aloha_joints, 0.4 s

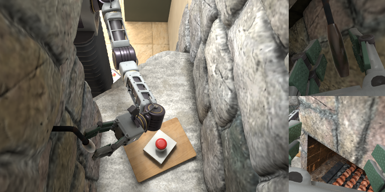R joints 49 67 36 136 -74 84 34, 303 -281 706, 82 57 -11, 56 -82 -8, 112. L joints 79 14 11 38 -80 67 -70, 852 293 647, 50 -74 44, -83 -56 0, 51. Torso joints 514. Camera 993 412 1245, -43 3 -90, 1 100 3
[1.370, 0.240, 0.190, 0.671, -1.395, 1.163, -1.228, 0.46, 0.852, 1.175, 0.625, 2.377, -1.297, 1.468, 0.590, 1.00, 0.514]

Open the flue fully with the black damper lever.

[1.413, 0.222, 0.178, 0.604, -1.397, 1.144, -1.262, 0.46, 0.852, 1.175, 0.627, 2.377, -1.296, 1.469, 0.591, 1.00, 0.514]
